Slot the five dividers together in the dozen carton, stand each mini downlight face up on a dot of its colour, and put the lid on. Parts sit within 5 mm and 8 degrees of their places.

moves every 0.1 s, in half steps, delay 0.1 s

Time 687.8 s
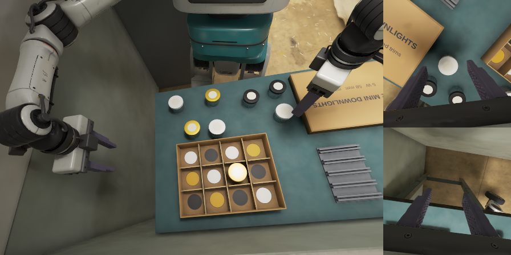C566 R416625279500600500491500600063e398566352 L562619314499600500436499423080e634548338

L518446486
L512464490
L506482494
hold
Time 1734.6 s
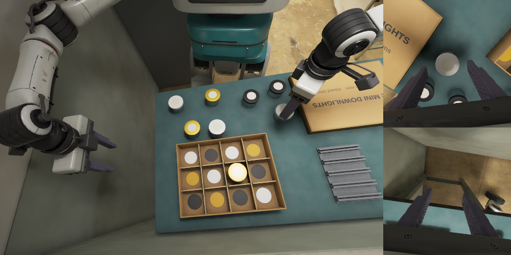C566 R416625279500600500491500600063e398566352 L558632317500600500436500423080e629549331

L532406473e521484536
L528412476e514482528
L524426480e510486520
L520446484
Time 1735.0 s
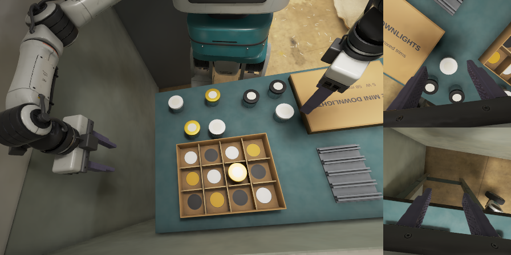C566 R416625279500600500491500600063e398566352 L564612312500600500436500423080e634547339

L514464488
L506482494
hold
hold
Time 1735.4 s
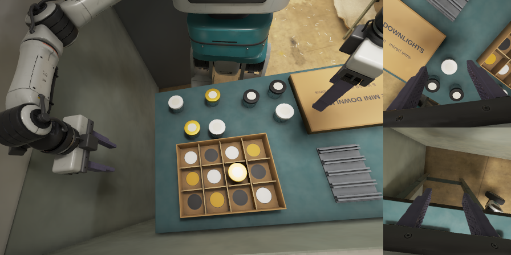C566 R416625279500600500491500600063e398566352 L566606310500600500436500423080e635546340

hold
hold
L494514506
L486532512
L478554518
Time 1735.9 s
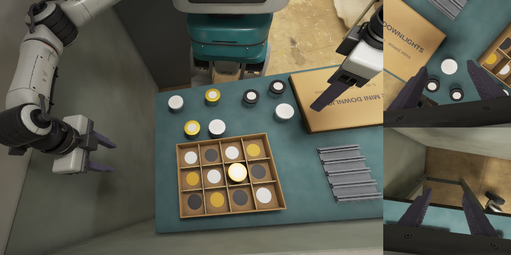C566 R416625279500600500491500600063e398566352 L565608311500600500436500423080e635546340

L470570525
L466584529e482504472
L466592529e477504466
L470586525e477510464
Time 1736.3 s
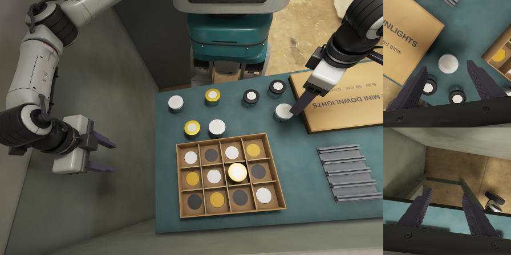C566 R416625279500600500491500600063e398566351 L559624316501600500436501423080e632547335

L478574518e475514466
L488556510e486514478
L494538504e496512488
L498520502
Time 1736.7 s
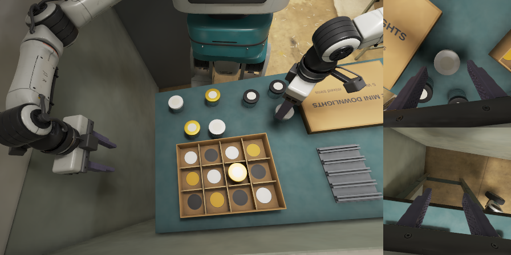C566 R416625279500600500491500600063e398566351 L555639320501600500436500423080e626549328

hold
hold
hold
L506484496
L512466490
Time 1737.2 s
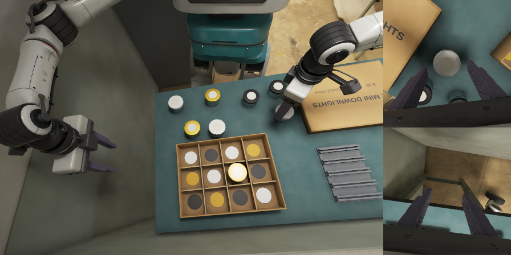C566 R416625279500600500491500600063e398566351 L555641320500600500436500423080e626550327

L518446484
L524430480
L528414476
L532406473e523482538
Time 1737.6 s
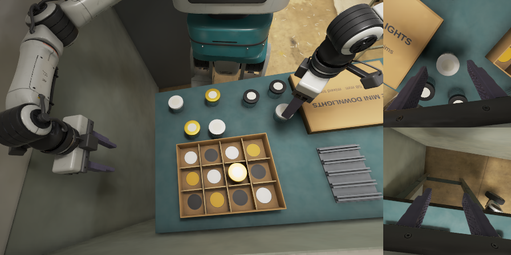C566 R416625279500600500491500600063e398566351 L559630317500600500436500423080e631549333

L530412475
L526424480
L518446486
L512464490
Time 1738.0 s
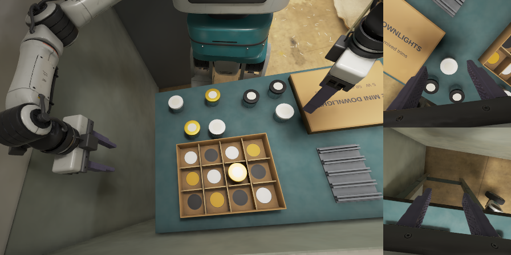C566 R416625279500600500491500600063e398566352 L565611312500600500436500423080e635546340

L506482494
hold
L500500500500500500500
hold
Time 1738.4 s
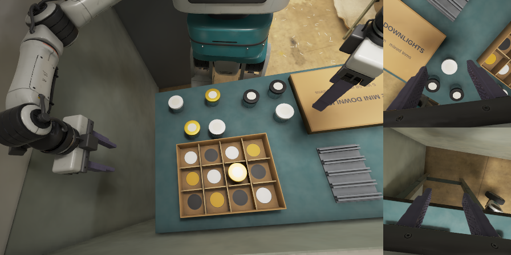C566 R416625279500600500491500600063e398566352 L566606310500600500436500423080e635546340

L498504500
L494516504
L488532512
L478552518
L470570525e488500480
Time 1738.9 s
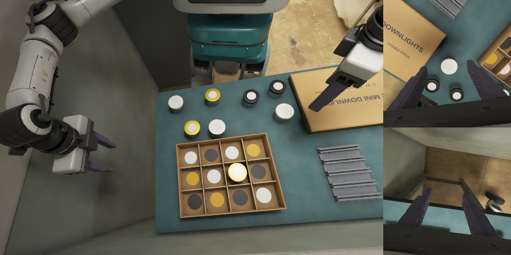C566 R416625279500600500491500600063e398566352 L565609311500600500436500423080e635546340

L466584527
L464592529
L470586525
L478574518
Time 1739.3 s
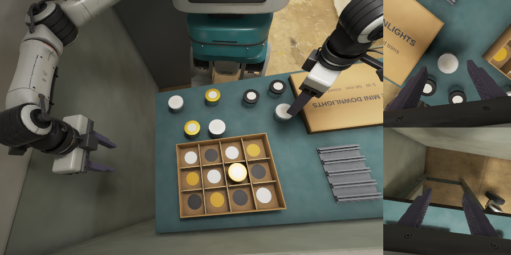C566 R416625279500600500491500600063e398566352 L558627317501600500436500423080e630547333

L488556510
L494538504
L498520500
L500506500
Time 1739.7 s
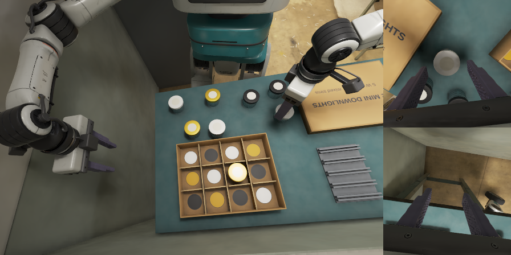C566 R416625279500600500491500600063e398566351 L555640320500600500436500423080e626551327

hold
hold
hold
L504484496
L510468492
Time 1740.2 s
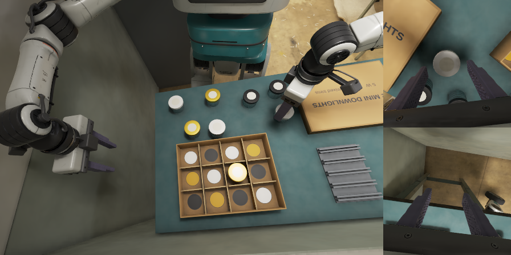C566 R416625279500600500491500600063e398566352 L555641320500600500436500423080e626551327

L518448486
L524430480
L530414475
L532406473
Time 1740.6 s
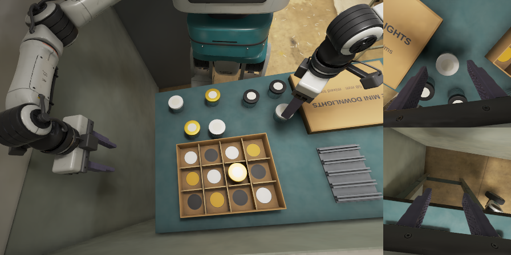C566 R416625279500600500491500600063e398566352 L558630317500600500436500423080e631550333

L530412475e514484528
L526424480e506482520
L520444484
L512464490
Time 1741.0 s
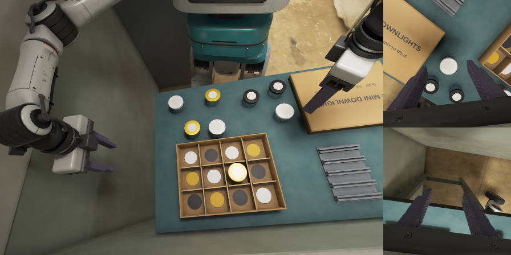C566 R416625279500600500491500600063e398566352 L565611312499600500436499423080e635547340

L506484496
L502494498
hold
hold
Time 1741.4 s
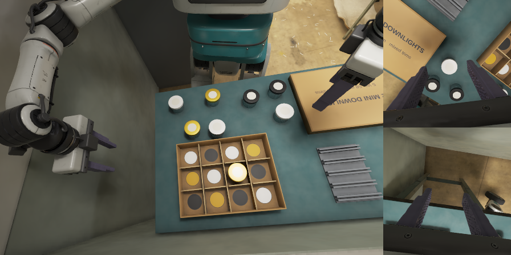C566 R416625279500600500491500600063e398566351 L566606310500600500436500423080e635546340

L494516504
L486534510
L478554518
L470570525
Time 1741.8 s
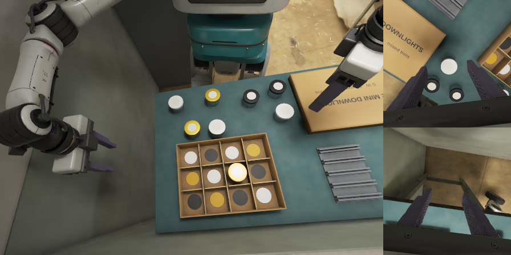C566 R416625279500600500491500600063e398566351 L565609311500600500436500423080e634547339

L466586529e482502472
L465592531
L470586525
L478574518
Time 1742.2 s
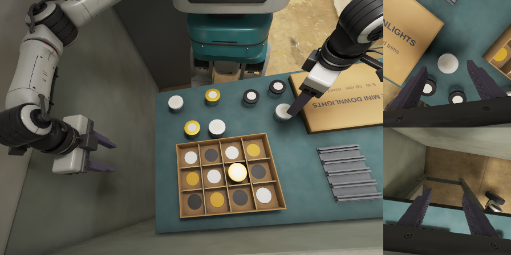C566 R416625279500600500491500600063e398566351 L558627317501600500436500423080e630548333

L488556510
L494538504
L498520500
hold
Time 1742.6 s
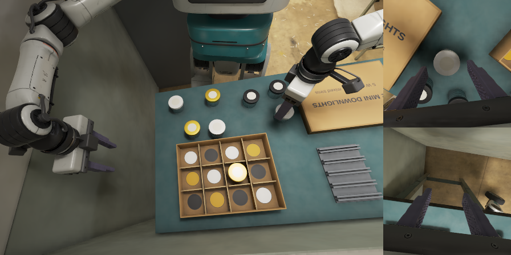C566 R416625279500600500491500600063e398566351 L555640320500600500436500423080e626551327

hold
hold
L504484496
L510466492
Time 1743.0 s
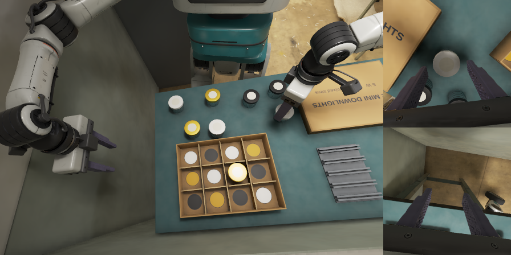C566 R416625279500600500491500600063e398566352 L555641320500600500436500423080e626552327

L518446486
L524430480e525484536
L530414475e525480540
L532406473
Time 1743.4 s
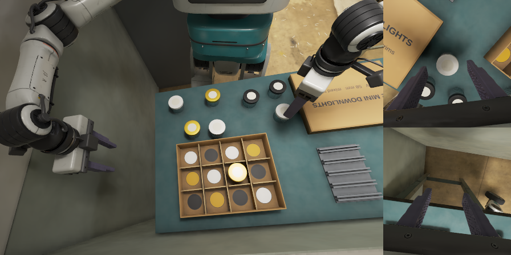C566 R416625279500600500491500600063e398566352 L559627316500600500436500423080e631549333

L530412475
L526426480
L520446486
L512464490
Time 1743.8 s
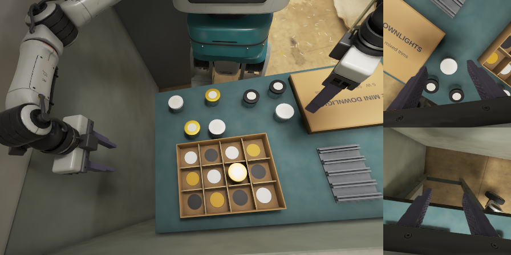C566 R416625279500600500491500600063e398566352 L565609311499600500436499423080e635547340

L506482494
hold
hold
L494516506
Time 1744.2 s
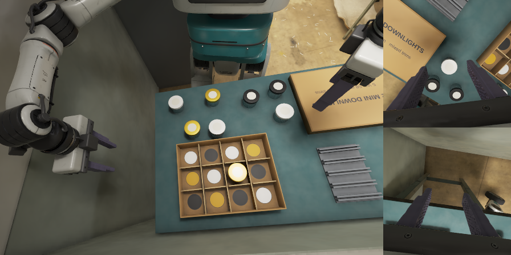C566 R416625279500600500491500600063e398566352 L566606310500600500436500423080e635546340

L486534512
L476554518e494500488
L470570525e486500480
L466584529e479506470
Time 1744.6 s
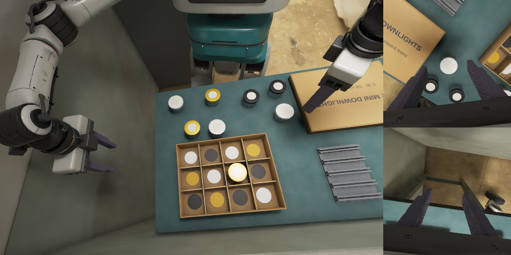C566 R416625279500600500491500600063e398566352 L563615313500600500436500423080e634547338

L464590529e473508462
L470586525e477512464
L480574518e479514470
L488556510
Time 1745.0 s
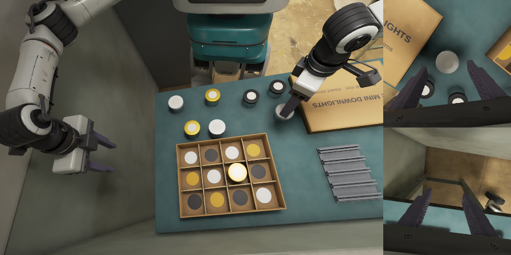C566 R416625279500600500491500600063e398566351 L556634319500600500436500423080e629548331

L494538504
L498520502
hold
L500500500
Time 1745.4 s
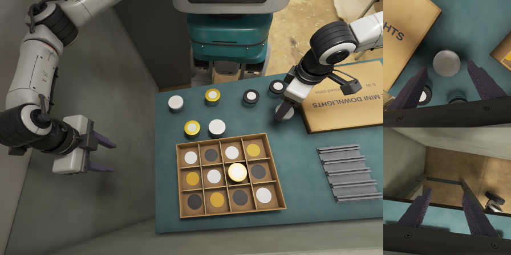C566 R416625279500600500491500600063e398566351 L555641320500600500436500423080e626551327

hold
L502496498
L506484496
L510468492
L516448484
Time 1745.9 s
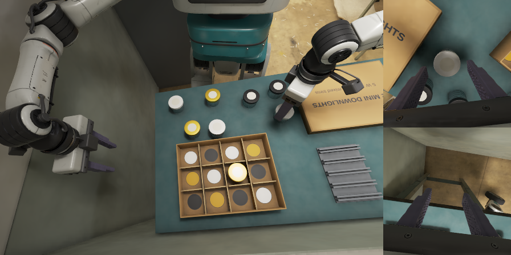C566 R416625279500600500491500600063e398566351 L555639320500600500436500423080e627550328

L524430480
L530414475
L532406473e521484536
L530412475e512482528
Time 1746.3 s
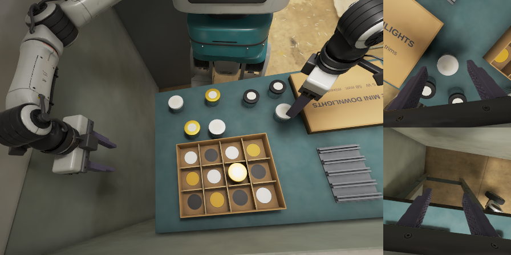C566 R416625279500600500491500600063e398566352 L560625315500600500436500423080e633549335

L524426480
L518446486
L514464490
L506482494
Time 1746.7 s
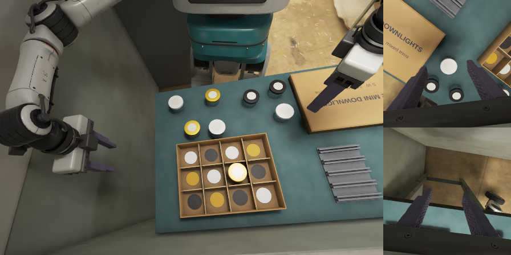C566 R416625279500600500491500600063e398566352 L565608311499600500436500423080e635546340

L502494498
hold
hold
L494516504
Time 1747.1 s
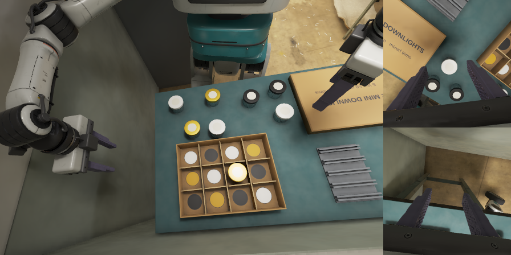C566 R416625279500600500491500600063e398566351 L566606310500600500436500423080e635546340

L486534510
L478554518
L470570525e488500480
L466584529
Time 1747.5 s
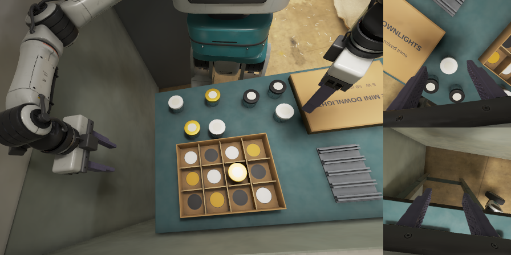C566 R416625279500600500491500600063e398566351 L563615313500600500436500423080e634547339

L464592529
L470588525
L478574518
L488554510
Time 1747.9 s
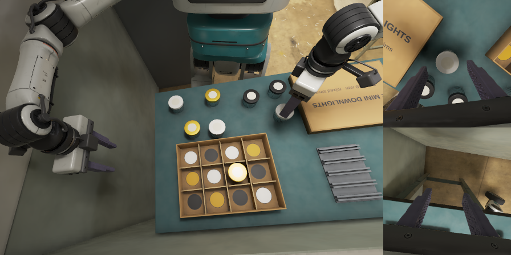C566 R416625279500600500491500600063e398566352 L556634319501600500436500423080e629548331

L494538504e488508486
L498520500e492500494
L500506500
hold
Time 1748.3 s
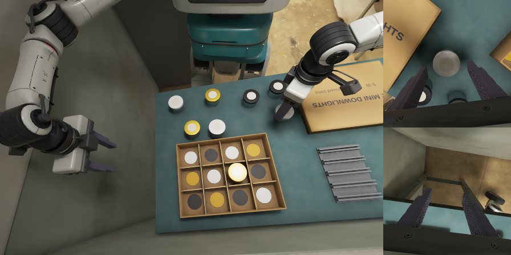C566 R416625279500600500491500600063e398566352 L555641320500600500436500423080e626550327

hold
L506484496
L512468492
L518446484
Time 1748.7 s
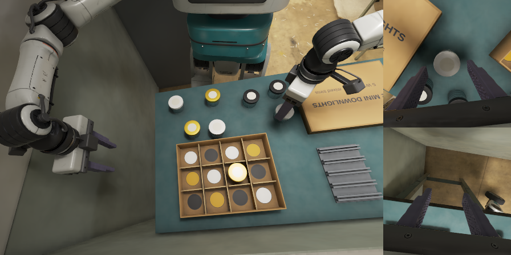C566 R416625279500600500491500600063e398566352 L556638319500600500436500423080e627550328

L524430480
L528414476
L532406473
L530412475e512482528
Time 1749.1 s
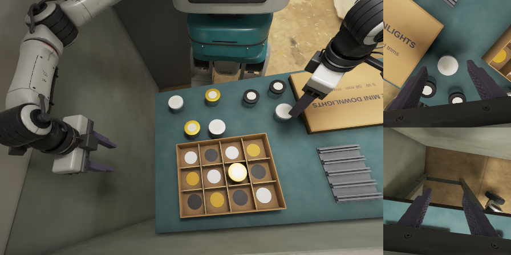C566 R416625279500600500491500600063e398566352 L561622315499600500436499423080e632549335

L524426480
L518444486
L514464490
L508482494
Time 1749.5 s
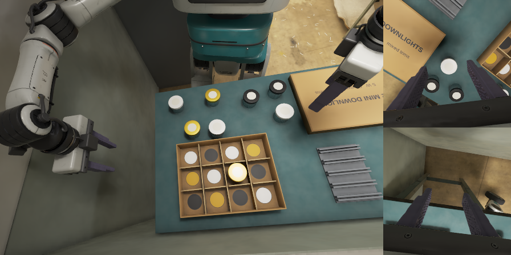C566 R416625279500600500491500600063e398566352 L566607311499600500436500423080e635546340

hold
hold
hold
hold
L494516506
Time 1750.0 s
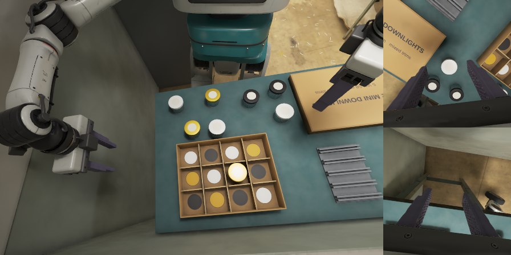C566 R416625279500600500491500600063e398566352 L566606310500600500436500423080e635546341

L486532512
L478552518
L470570525
L464584527e479502470
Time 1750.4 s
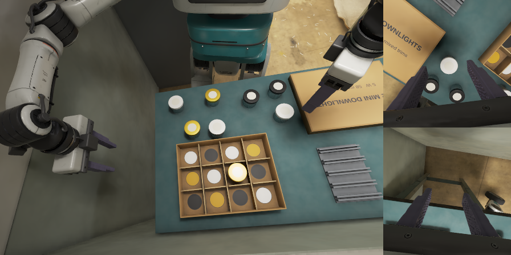C566 R416625279500600500491500600063e398566352 L563615313500600500436500423080e634547339

L464592529e471504462
L470586525e471508462
L480574518
L488556510
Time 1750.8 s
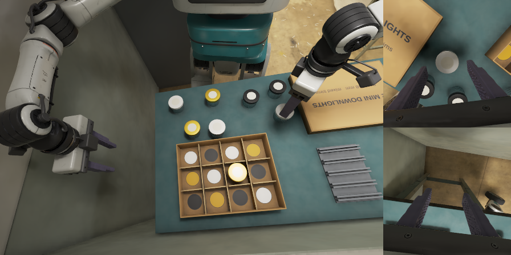C566 R416625279500600500491500600063e398566351 L556634319501600500436501423080e628547331

L494538506
L498520502
hold
hold
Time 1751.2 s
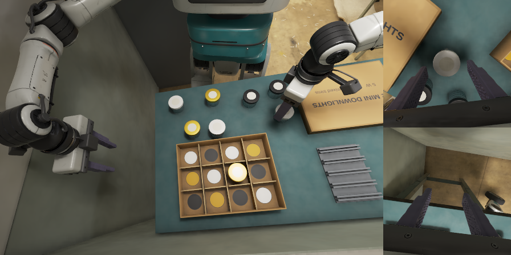C566 R416625279500600500491500600063e398566351 L555641320500600500436500423080e626550327

hold
L506484496
L512466490
L518446484
L524430480
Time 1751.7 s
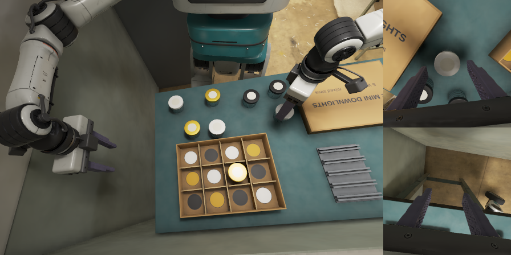C566 R416625279500600500491500600063e398566352 L556637319500600500436500423080e628550329

L528414476e523482538
L532406473
L530412475
L526426480
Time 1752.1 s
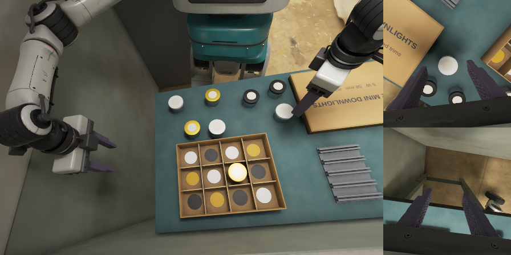C566 R416625279500600500491500600063e398566352 L562619314499600500436499423080e634547338

L518446486
L512464490
L506482494
hold
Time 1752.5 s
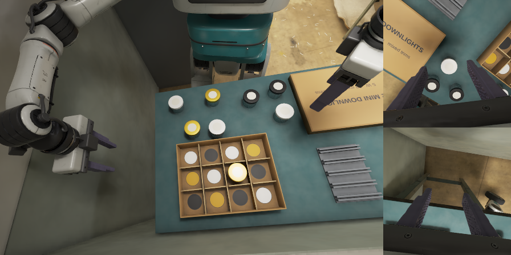C566 R416625279500600500491500600063e398566352 L566606311499600500436500423080e635546340

L500500500
hold
L498502502
L494516506
L488532510
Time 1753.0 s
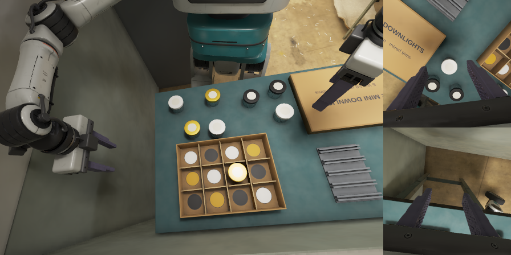C566 R416625279500600500491500600063e398566352 L566606310500600500436500423080e635546340

L478552516e492498488
L470570525
L466584529
L466592529500500500500
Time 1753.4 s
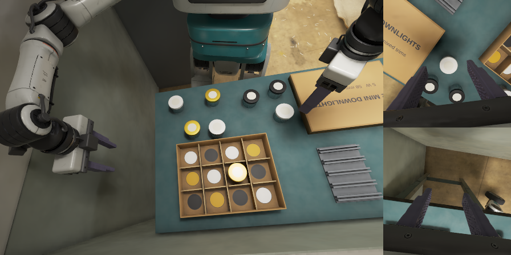C566 R416625279500600500491500600063e398566351 L562617314500600500436500423080e633546337

L470586525
L478574518e477508468
L488556510
L494538504
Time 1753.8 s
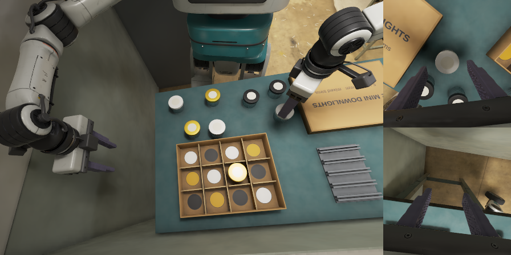C566 R416625279500600500491500600063e398566351 L556635319501600500436501423080e627548329

L498520500e500518494
L500506500
hold
hold
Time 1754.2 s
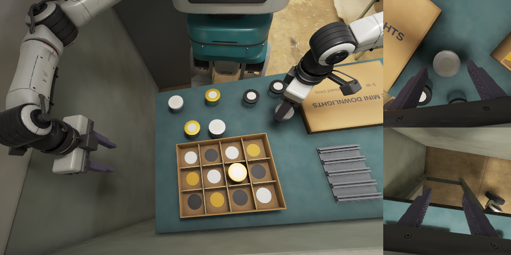C566 R416625279500600500491500600063e398566351 L555641320501600500436500423080e626551327

L504484496
L512468490
L518448486
L524430482
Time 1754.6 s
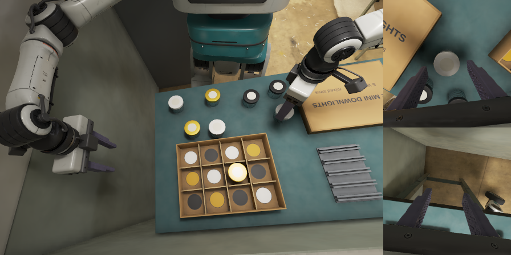C566 R416625279500600500491500600063e398566351 L556637319500600500436500423080e628550329

L530414475
L532406473e521484536
L530412475e514482528
L524424480
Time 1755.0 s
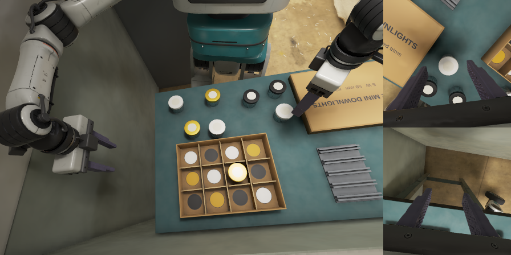C566 R416625279500600500491500600063e398566352 L562619314500600500436500423080e634548337

L518444484
L512464490
L506482494
hold
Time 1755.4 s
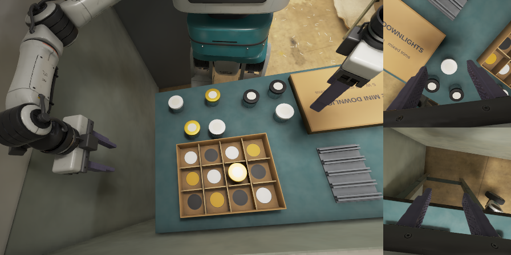C566 R416625279500600500491500600063e398566352 L566606311500600500436500423080e635546340

hold
hold
L494516506
L486534512
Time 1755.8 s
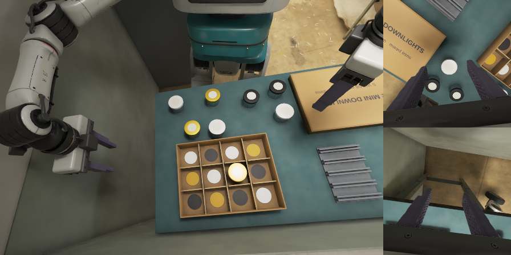C566 R416625279500600500491500600063e398566352 L566606310500600500436500423080e635546340

L478554518
L470570525
L466584529e484502474
L466592529
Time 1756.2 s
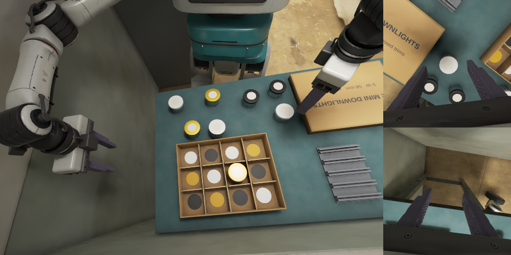C566 R416625279500600500491500600063e398566352 L561619315501600500436500423080e633548337

L470586525
L478574518
L488556510
L494538504
